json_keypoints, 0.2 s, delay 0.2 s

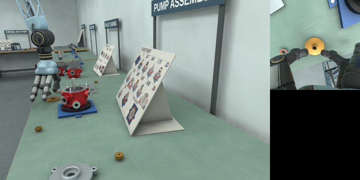R 462 24 39, 1 0 -100, -52 -85 -1, 36, tips 0 -32 157, 30 125 157, 0 28 160, -30 122 160. Base. Camera 437 -1064 338, 40 87 -28, 90 -42 -2
{"arm": {"points": [460.7, 23.3, 158.9, 476.9, 47.6, 39.2, 447.4, -0.4, 38.7], "thumb": [0.0, -32.1, 157.3], "index": [30.3, 124.6, 156.9], "middle": [0.0, 27.6, 160.2], "ring": [-30.3, 121.6, 159.8]}, "base": [0.0, 0.0, 0.000]}

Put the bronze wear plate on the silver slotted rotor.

{"arm": {"points": [460.4, 24.3, 151.8, 476.7, 48.9, 32.1, 447.0, 0.5, 31.6], "thumb": [0.0, -32.6, 157.7], "index": [30.3, 125.6, 156.9], "middle": [0.0, 26.6, 160.2], "ring": [-30.3, 124.6, 156.8]}, "base": [-0.2, 0.0, 0.000]}
